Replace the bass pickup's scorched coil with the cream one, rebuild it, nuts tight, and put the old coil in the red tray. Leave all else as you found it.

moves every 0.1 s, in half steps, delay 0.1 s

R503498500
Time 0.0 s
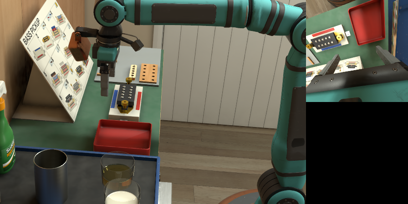C529 R474674579500600500493500400110

R504498505500506500500
R504500512500514500460
R509504531500538500460
R514510557500570500460
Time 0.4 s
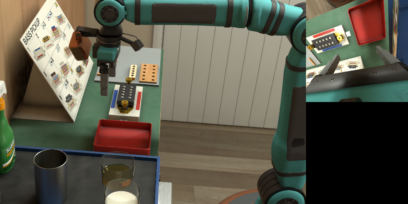C529 R475674581500600500486500401089

R521514582500604500460
R526516602500626500463
R528518612500640500500
R529520616500644500500
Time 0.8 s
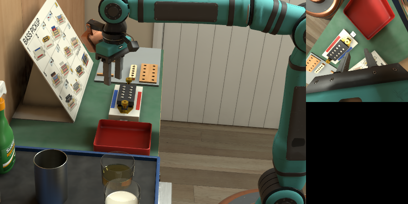C529 R478677595500600499431500428033

R529520619503648500500
R531520618502648499500
R529520616502648499500
R529520616502648499500
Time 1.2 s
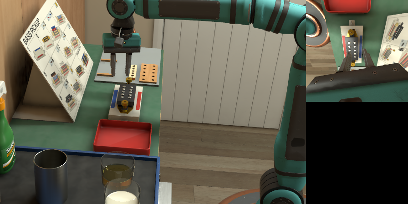C529 R482680611500600499400500490033

R528520615502642499500
R526520609502634499500
R523522588502610499500
R515528562502578499500
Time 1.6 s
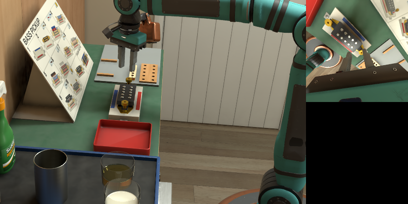C529 R486683629500600499422500563033

R510534535502544499500
R505540516
R504534505502508499500
R503524500
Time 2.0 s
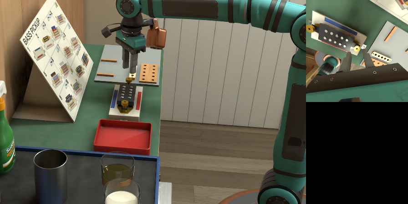C529 R487689635500600499441501581033

R502514499
hold
hold
hold
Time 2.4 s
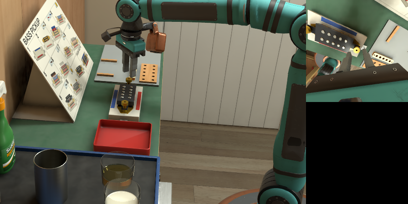C529 R487692635501600500442500581033

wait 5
R504496499
hold
hold
R503496498
hold
hold
hold
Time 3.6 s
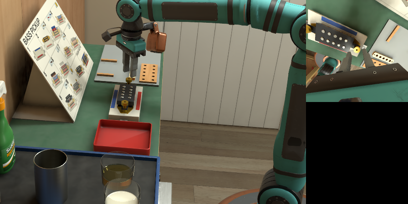C529 R488692635500600500442500581033

R502500499
R502504499
R502512499
R500520497501500502500
R500526497
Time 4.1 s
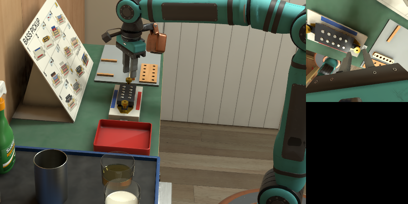C529 R487693635500600500442500581033

R500528497
R502522499
R500514500
R500506500
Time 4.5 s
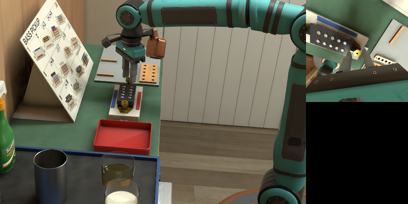C529 R487697635500600500442500581033

hold
hold
R502498499498500501475
hold
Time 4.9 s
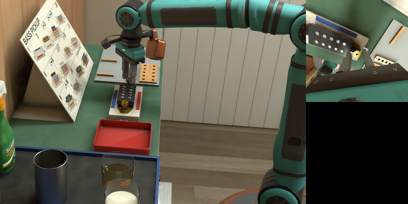C529 R487698635500600500442500581031

hold
hold
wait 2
R502498499500456500500
R502498499500412500500
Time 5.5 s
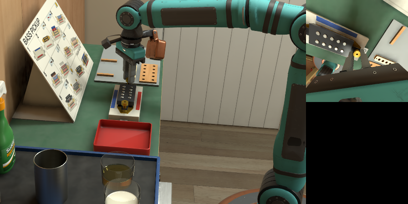C529 R487698635500600500442500581021

R502498499500376500500
R502498499500364500500
R502498499500360500500
R502498499500358500500
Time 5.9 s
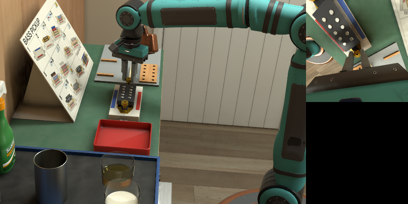C529 R487698635500600500405500530021

R502498499501358502500
R502498499501358502500
R502498499501358502500
R502498499501358502500
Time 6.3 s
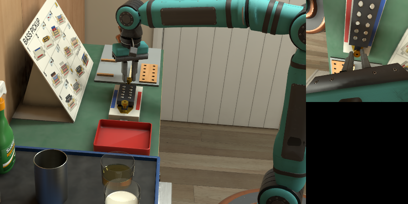C529 R487698635500600500411500454021

R502498499500358500500
R502498499500358500500
R502496499500358500500
R502496499500358500500
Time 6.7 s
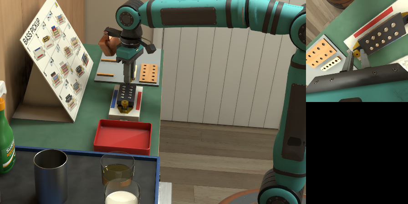C529 R487698635500600500469500405021

R502496499500358500500
R502498499500358500500
R502498499500358500500
R502498499500356500500
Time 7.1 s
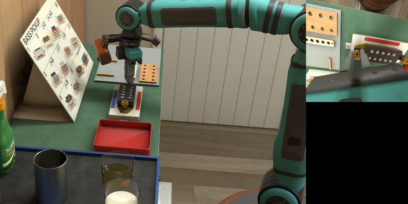C529 R487698635500600500545500411021

R502498499500356500500
R502498499500358500500
R502496499500358500500
R502496499500358500500
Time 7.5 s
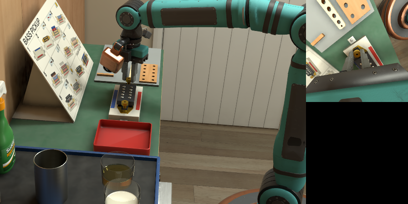C529 R487698635500600501595500469021

R502496499500358500500
R502498499500358500500
R502498499500358500500
R502498499500372500513
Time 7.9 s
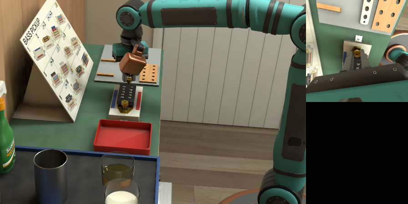C529 R487698635499600500589500545021

R502498499500448500500
R502498499500534500500
R502496499500604500500
R502496499500636500500
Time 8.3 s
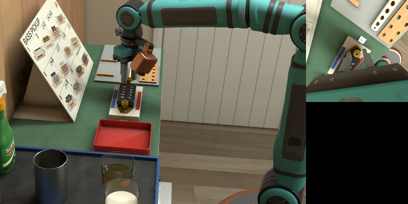C529 R487698635500600500581500558034

R502496499500648500500
R502498499500650500500
R502498499500652500500
R502498499498652501500
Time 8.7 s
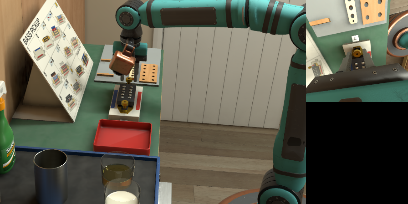C529 R487698635500600501600500491034

R502498499500652503500
R503498498501650502500
R503498498500650500500
R502498499500650500500
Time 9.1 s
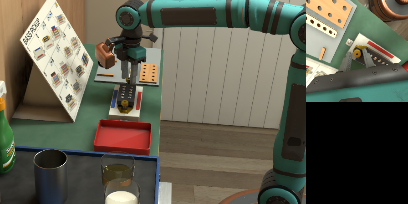C529 R487698635500600500560500420034

R502496499500652500500
R502496499500652500500
R502496499501652502500
R502498499501650502500
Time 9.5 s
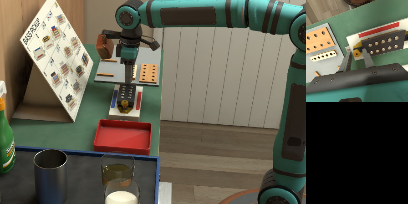C529 R487698635500600500481500402034

R502498499500650500500
R502498499500650500500
R502498499500652500500
R502498499500652500500
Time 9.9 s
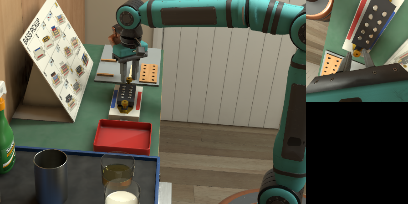C529 R487698635500600500415500447034

R502498499500652500500
R502498499500650500500
R502498499500650500500
R502498499500650500500
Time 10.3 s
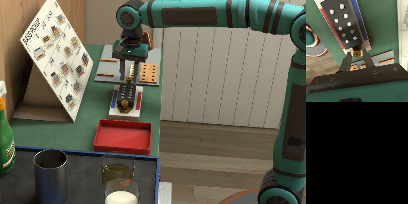C529 R487698635499600500404499528034

R502498499499652498500
R502498499499652498500
R502498499500652500500
R503496500500644500500
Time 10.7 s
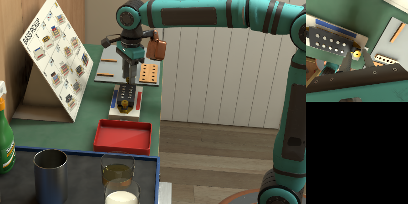C529 R487698635500600500466500594034

R503496500500604500500
R503496500500560500500
R502498499
hold
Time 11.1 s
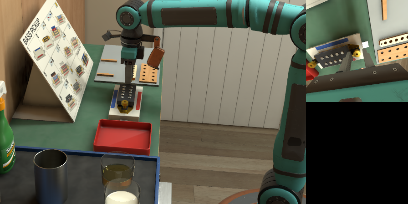C529 R487698635500600501510500600034

hold
hold
hold
R502498499498452501479
R502498499500406500500
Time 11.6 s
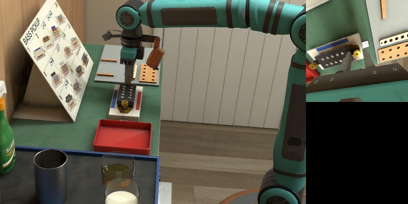C529 R487698635500600501511500599034

R502498499500368500500
R502498499500354500500
R502498499500350500500
R502498499500350500500
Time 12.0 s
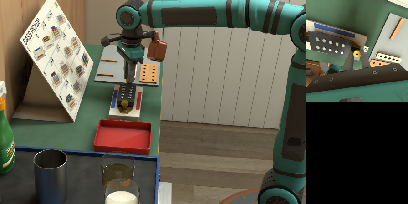C529 R487698635500600500446500584021

R502498499500350500500
R502498499500350500500
R502498499500348500500
R502498499501348502500
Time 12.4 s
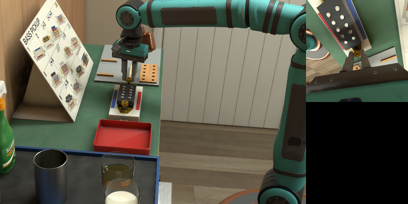C529 R487698635500600500401500517021

R502498499501348502500
R502498499501348502500
R502498499500348500500
R502498499500348500500
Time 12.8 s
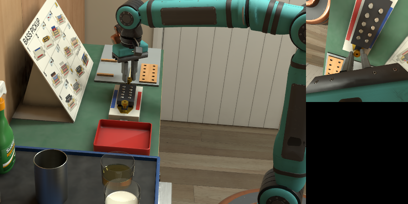C529 R487698635500600500428500430021

R502498499500350500500
R502498499500350500500
R502498499500350500500
R502498499500348500500
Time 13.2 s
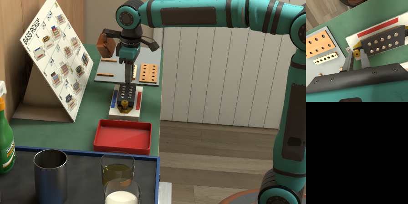C529 R487698635500600500493500400021

R502498499498348501500
R502498499498348501500
R502498499500348500500
R502498499500348500500
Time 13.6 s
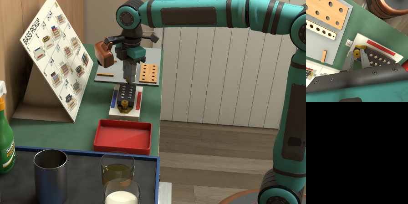C529 R487698635500600500569500428021

R502498499500348500500
R502498499500350500500
R502498499500350500500
R502498499500350500500
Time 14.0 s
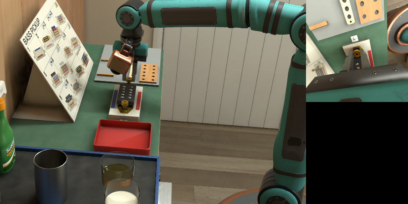C529 R487697635500600500599500513021

R502498499500348500500
R502498499500364500512
R502498499500440500500
R502498499500530500500
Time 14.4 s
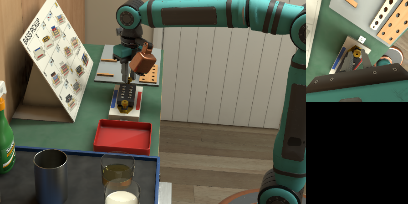C529 R487698635500600500566500575033

R502498499500602500500
R502496499500636500500
R502496499500648500500
R502496499500652500500
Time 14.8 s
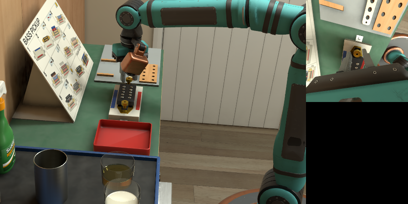C529 R487697635500600500594500533033

R502498499500652500500
R502498499500652500500
R502498499500650500500
R503498498500650500500
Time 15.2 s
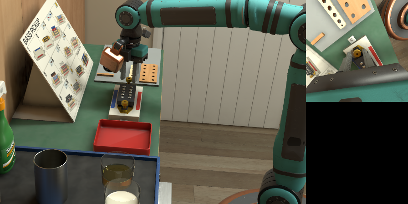C529 R487697635501600500582500443033

R503498498501650502500
R503498498501652502500
R502496499501652502500
R502498499500652500500
